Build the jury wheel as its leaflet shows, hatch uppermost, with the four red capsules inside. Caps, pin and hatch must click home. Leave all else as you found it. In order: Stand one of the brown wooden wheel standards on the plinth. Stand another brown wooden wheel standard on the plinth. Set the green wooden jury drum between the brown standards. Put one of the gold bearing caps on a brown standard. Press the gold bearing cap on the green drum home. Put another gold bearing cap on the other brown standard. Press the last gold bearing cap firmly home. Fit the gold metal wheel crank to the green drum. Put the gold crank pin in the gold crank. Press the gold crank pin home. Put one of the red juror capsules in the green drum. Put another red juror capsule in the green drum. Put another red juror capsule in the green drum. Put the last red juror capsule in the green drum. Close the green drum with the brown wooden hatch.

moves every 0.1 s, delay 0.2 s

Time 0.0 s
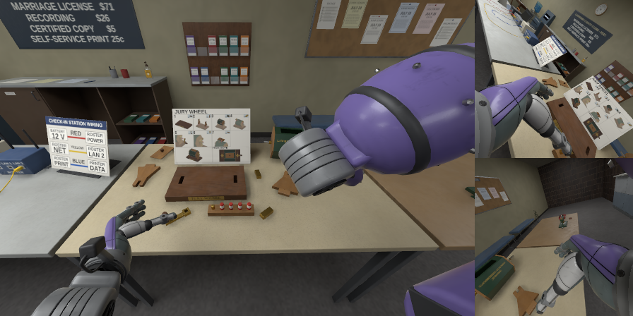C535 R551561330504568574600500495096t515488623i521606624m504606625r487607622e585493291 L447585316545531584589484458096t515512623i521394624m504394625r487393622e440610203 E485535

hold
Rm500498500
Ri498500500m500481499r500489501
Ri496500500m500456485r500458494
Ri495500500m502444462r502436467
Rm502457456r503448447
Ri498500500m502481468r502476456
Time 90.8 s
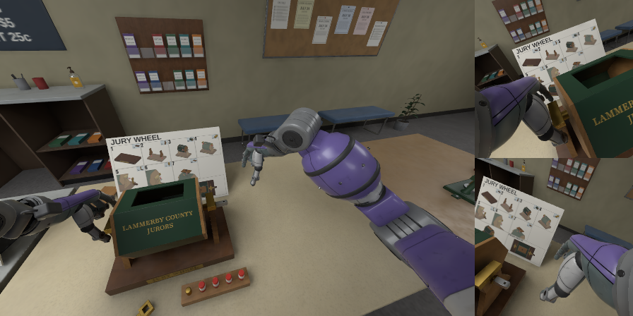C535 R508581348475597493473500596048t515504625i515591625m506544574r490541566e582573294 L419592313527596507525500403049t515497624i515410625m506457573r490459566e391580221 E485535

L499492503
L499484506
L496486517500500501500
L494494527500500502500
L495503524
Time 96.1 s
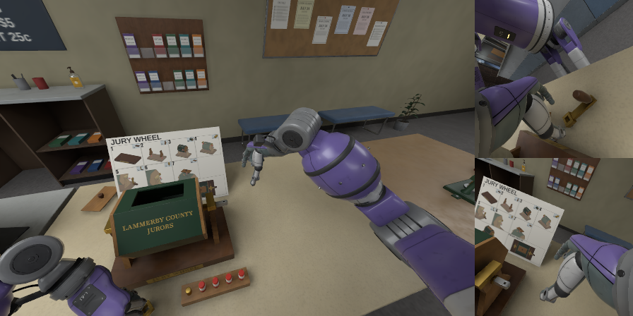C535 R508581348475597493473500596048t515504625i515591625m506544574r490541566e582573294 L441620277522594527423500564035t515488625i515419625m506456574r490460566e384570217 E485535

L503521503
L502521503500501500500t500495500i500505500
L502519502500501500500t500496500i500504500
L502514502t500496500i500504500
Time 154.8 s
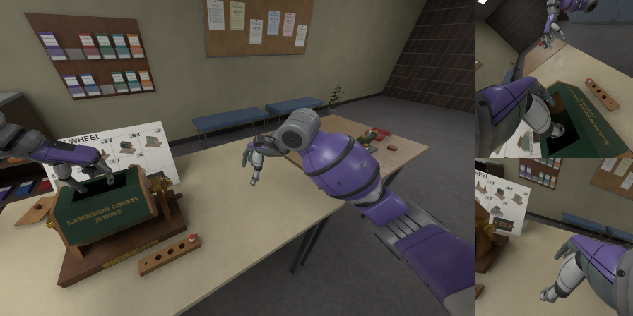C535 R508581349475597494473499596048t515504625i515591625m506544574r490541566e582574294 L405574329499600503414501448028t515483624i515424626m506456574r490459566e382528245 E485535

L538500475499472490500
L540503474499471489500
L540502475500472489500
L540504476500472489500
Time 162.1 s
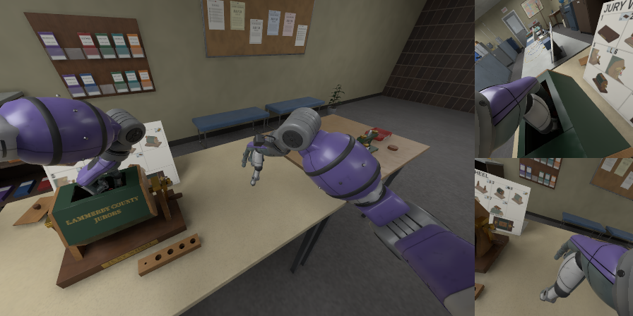C535 R508581348475597493473500596048t515504625i515591625m506544574r490541566e582573294 L404588335496600505586500550008t515472624i516443626m506455563r490457555e410520276 E485535

Lt500510500i499486500m500499504r500501505
Lt500514500i499482499m500500505r500501506
Lt500510500m500502507r500501505
Lt500504500i500492500r500501505
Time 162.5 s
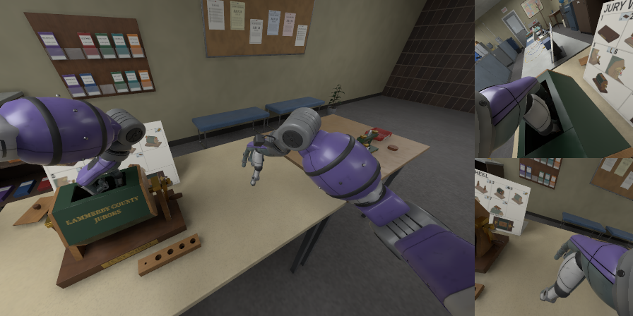C535 R508581348475597493473500596048t515504625i515591625m506544574r490541566e582573294 L404588335496600505586500550020t515479624i515433626m506454566r490458559e410520276 E485535

Lt500499500m500501505r500501504
Lm500500503r500501503
Lr500500502
L500498500r500500501
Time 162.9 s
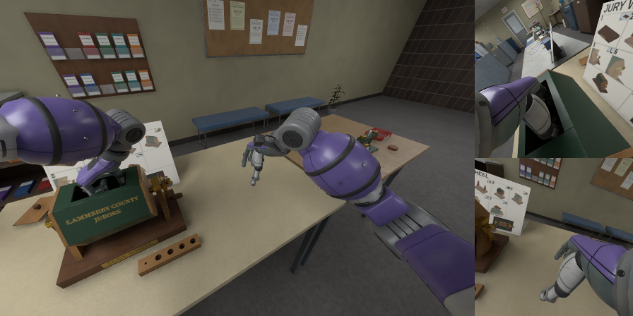C535 R508581348475597493473500596048t515504625i515591625m506544574r490541566e582573294 L404588335496600505586500550031t515485624i515422626m506457572r490459564e410520276 E485535

L500487500
L501474499
L502466498e500481495
L501462497e500479494
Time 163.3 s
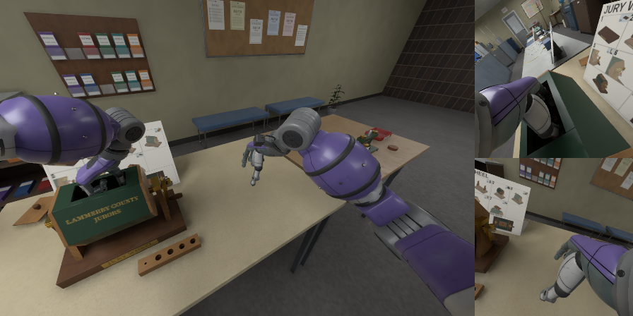C535 R508581348475597493473500596048t515504625i515591625m506544574r490541566e582573294 L404585335496600505586501550030t515484624i515422626m506456574r490460566e410517275 E485535

L500460498e502479494
L500460499e503480494
L501463499
L501467500
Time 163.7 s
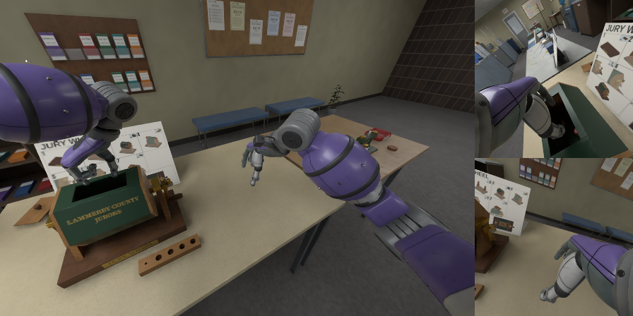C535 R508581349475597493473499596048t515504625i515591625m506544574r490541566e582573294 L405571335496600506586500550030t515484624i515422626m506456574r490460566e410510273 E485535

L500485500
hold
hold
L500500500
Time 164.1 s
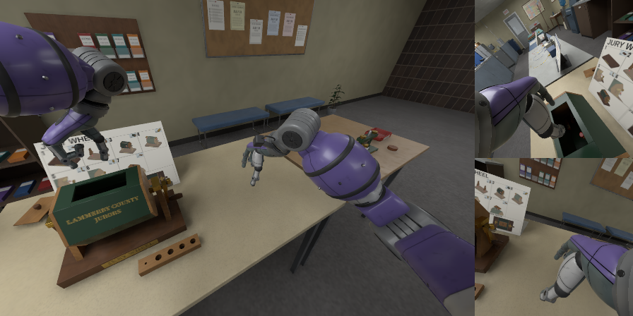C535 R508581349475597493473500596048t515504625i515591625m506544574r490541566e582574294 L405558334496600505586500550030t515484624i515422626m506456574r490460566e411505272 E485535

hold
B502503500
B505508500
B508515500
B511521500
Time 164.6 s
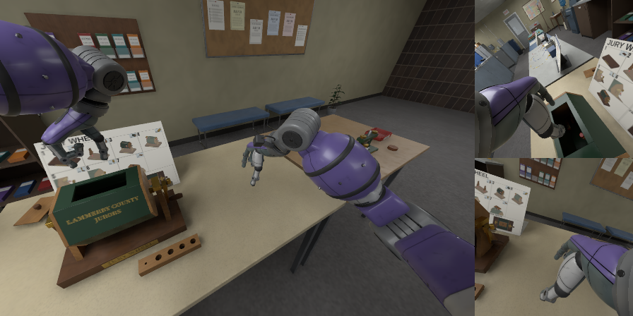C535 R508581349475597493473499596048t515504625i515591625m506544574r490541566e581574294 L405558334496600505586501550030t515484624i515422626m506456574r490460566e411505272 E485535

B513525500
B516529500
B518533501
B519535501
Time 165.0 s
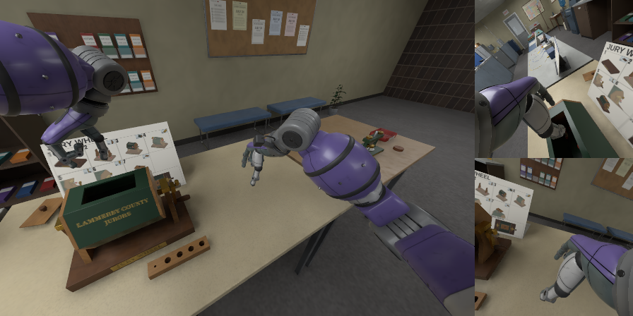C535 R508581349475597493473500596048t515504625i515591625m506544574r490541566e580573294 L405558334496600505586501550030t515484624i515422626m506456574r490460566e409505273 E485535

B519536500
B519536500
B518535500
B517532500
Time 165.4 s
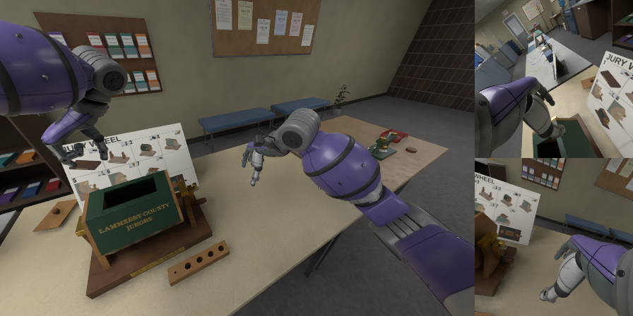C535 R508581348475597493473500596048t515504625i515591625m506544574r490541566e582573293 L405558334496600505586501550030t515484624i515422626m506456574r490460566e411505272 E485535

B516529500
B514526501
B511520501
B508515500
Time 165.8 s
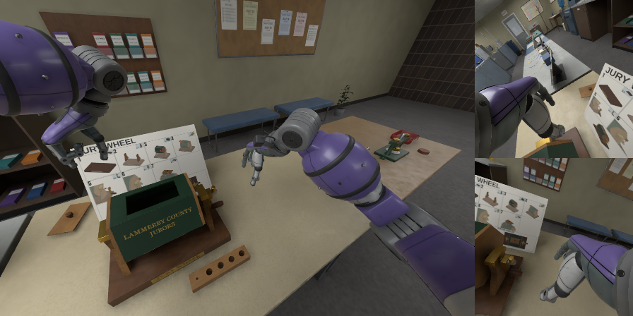C535 R508581348475597493473500596048t515504625i515591625m506544574r490541566e581573294 L405558334496600505586500550030t515484624i515422626m506456574r490460566e410505272 E485535

B505509500
hold
hold
hold
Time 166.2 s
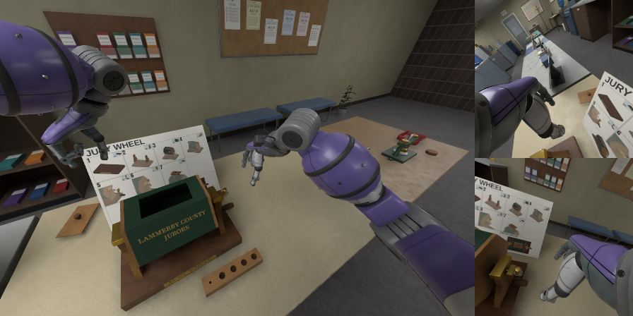C535 R508581348475597493473500596048t515504625i515591625m506544574r490541566e582573293 L405558334497600505586500550030t515484624i515422626m506456574r490460566e412505272 E485535

hold
hold
hold
E512500
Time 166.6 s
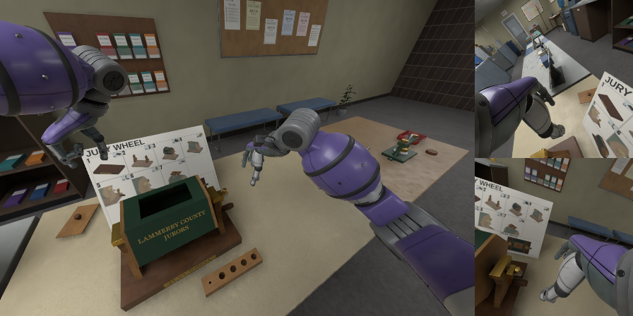C535 R508581349475597493473500596048t515504625i515591625m506544574r490541566e582573294 L405558334496600505586501550030t515484624i515422626m506456574r490460566e411505272 E485535

E537500
E572500
E603500
E622500
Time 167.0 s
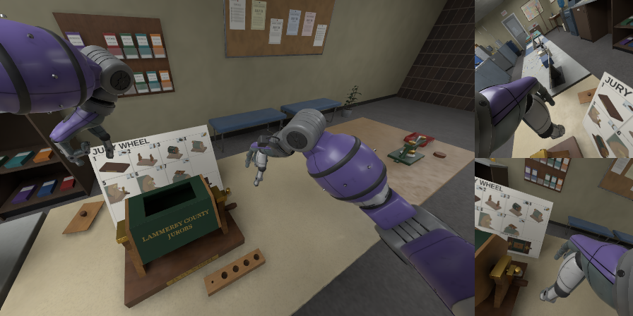C535 R518581347474597495481500598048t515504625i515591625m506544574r490541566e587573287 L414558342497600506590501543030t515484624i515422626m506456574r490460566e415505279 E490535

E624500
E608500
E576500
hold
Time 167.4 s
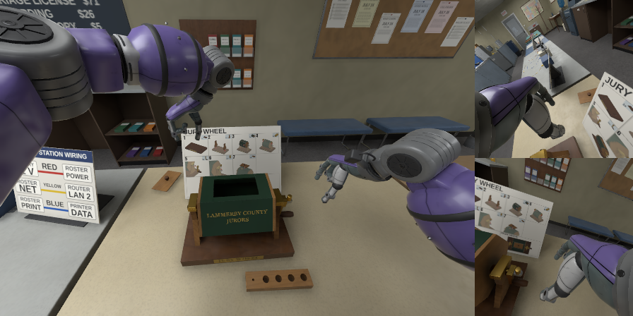C535 R572581324475597508530500595048t515504625i515591625m506544574r490541566e604573238 L478558368500600506600501495030t515484624i515422626m506456574r490460566e449505313 E519535

hold
hold
hold
hold
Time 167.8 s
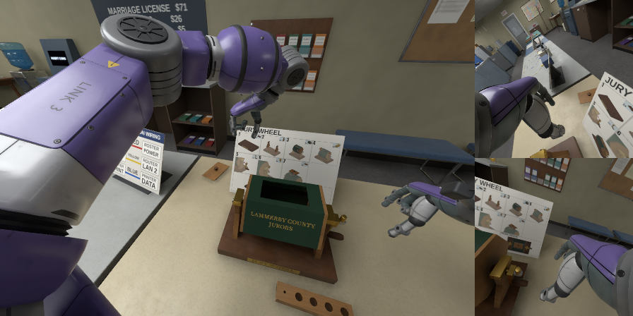C535 R589581308477597513548500587048t515504625i515591625m506544574r490541566e603573217 L506558370501600506597500475030t515484624i515422626m506456574r490460566e467505321 E530535

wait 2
L495512507505501497500
L488526514511503493500
L480538522516506490500
L475546528520509488500
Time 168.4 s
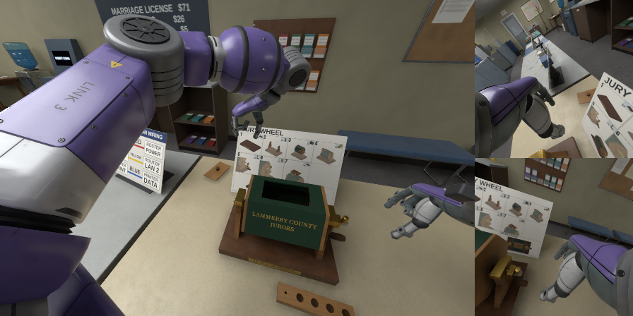C535 R589581307477597513549500587048t515504625i515591625m506544574r490541566e603573216 L505562372504599511597499474030t515484624i515422626m506456574r490460566e461507323 E530535

L472548532521513488500e445532506
Re499501501 L470549535521516490500e443543502
L469546537519519492500e447547497
L469543539516521494500e455539492
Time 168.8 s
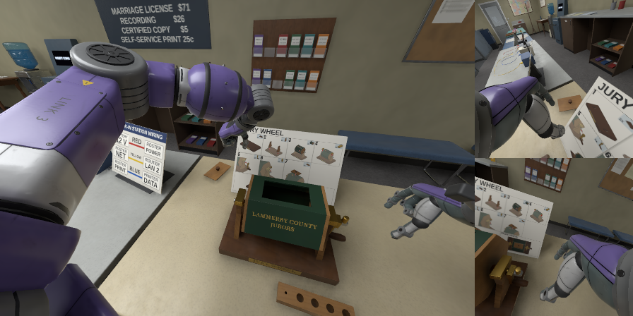C535 R589581307477597513549500587048t515504625i515591625m506544574r490541566e603574216 L495580385524590536590493458030t515484624i515422626m506456574r490460566e440520325 E530535

L467545540512523496500e463536490
L467544539509525498500
L464547534506526499500
L465545528503525500500
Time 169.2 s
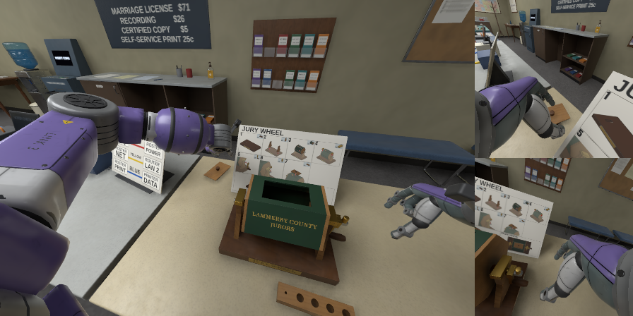C535 R589581307477597513549500587048t515504625i515591625m506544574r490541566e603574216 L483599402543580542572498431030t515484624i515422626m506456574r490460566e424535321 E530535

L470537520501520501500
L480525513500514501500
L489512507500507500500
hold
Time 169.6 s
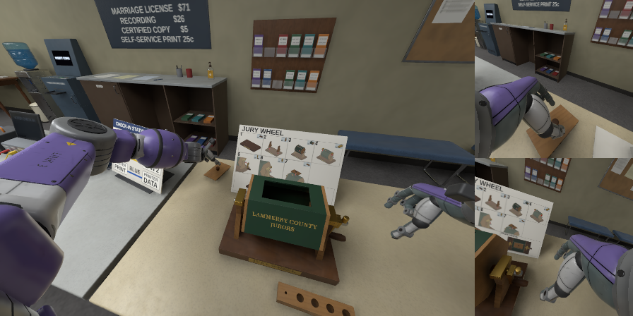C535 R589581307477597513549500587048t515504625i515591625m506544574r490541566e603574216 L471616412554579528546500411030t515484624i515422626m506456574r490460566e424542320 E530535

L500499501501500500500
hold
hold
L502509501500499500500t500497500i500503500
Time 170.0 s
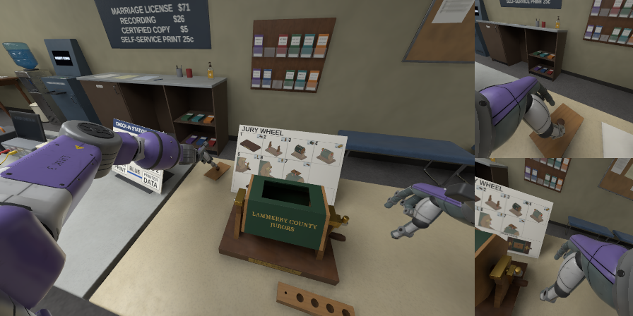C535 R589581307477597513549500587048t515504625i515591625m506544574r490541566e603574216 L469618413556579526542500409030t515484624i515422626m506456574r490460566e424543321 E530535

L505517502500498500500t500495500i500506500
L507520503500497500500
L507519504t500496500i500506500
L506518503t500496500i500506500e516512503
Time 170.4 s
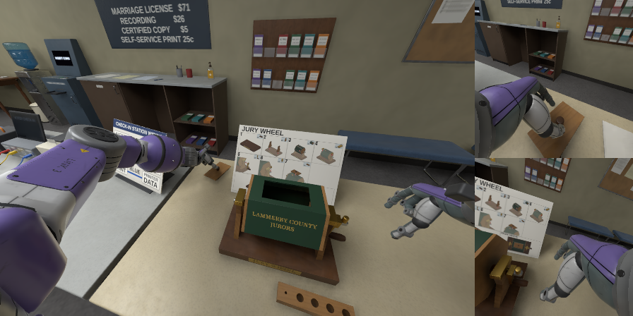C535 R589581307477597513549500587048t515504625i515591625m506544574r490541566e603574216 L470622413555579527544500410027t515482624i515424626m506456574r490460566e426546321 E530535

L505513502t500496500i500506500
L503507501t500496500i500506500
Lt500496500i500506500
Lt500496500i500506500
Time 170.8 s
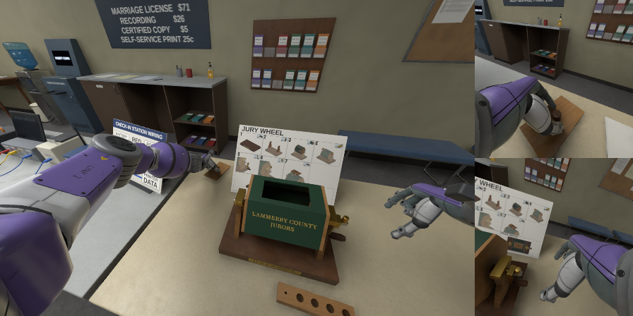C535 R589581307477597513549500587048t515504625i515591625m506544574r490541566e603574216 L473629414555579528545500411018t515477624i515432626m506456574r490460566e432551322 E530535

Lt500495500i501507500
Lt500495500i501507500
Lt500495500i501507500
Lt500497499i500505498
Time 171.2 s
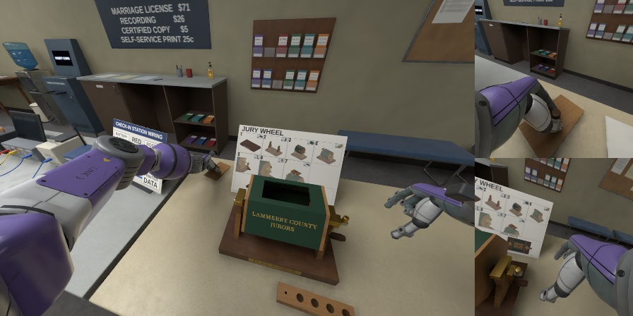C535 R589581307477597513549500587048t515504625i515591625m506544574r490541566e603574216 L473630414555579528545500411009t515472625i516439626m506456574r490460566e432552322 E530535

Lt500492497i501509496m500500499r500500498
Lt501487496i502513494m500500497r500500497
Lt501486496i502513495
Lm500500497r500500497
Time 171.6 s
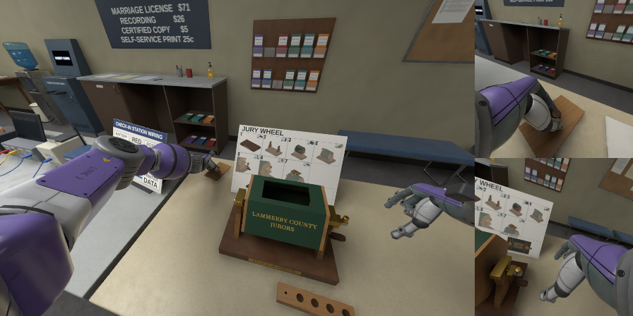C535 R589581307477597513549500587048t515504625i515591625m506544574r490541566e603574216 L473630414555579528545500411008t515472624i516441626m506456573r490460565e432552322 E530535

Lm500500497r500500497
Lm500500497
Lm500500497r500500497
L500498501
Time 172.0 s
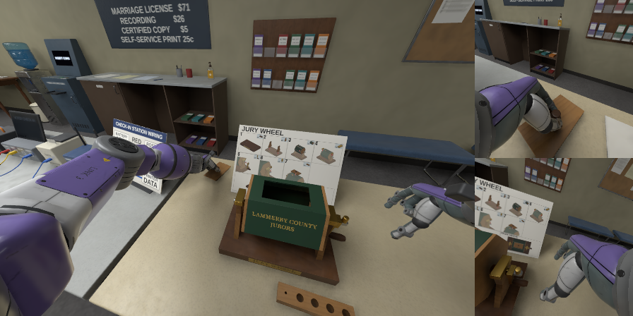C535 R589581307477597513549500587048t515504625i515591625m506544574r490541566e603574216 L473630414555579528545500411007t515471624i516442625m507456569r490460561e432552322 E530535

L500488501m500500497r500499497
L500476501
L498467502
L497461504500501500500m500500497r500499499
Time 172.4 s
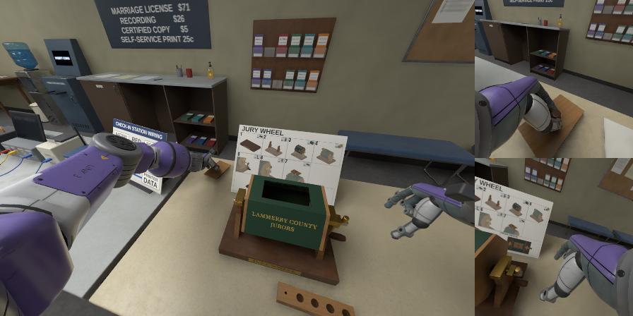C535 R589581307477597513549500587048t515504625i515591625m506544574r490541566e603574216 L473626415555579528545500411007t515471624i516442625m507456566r490459558e432550322 E530535

L496453508500503500500e489470499
L494441512500504500500e487471497
L493435514500504500500m500499499r500499499e486477495
L494434513500505500500
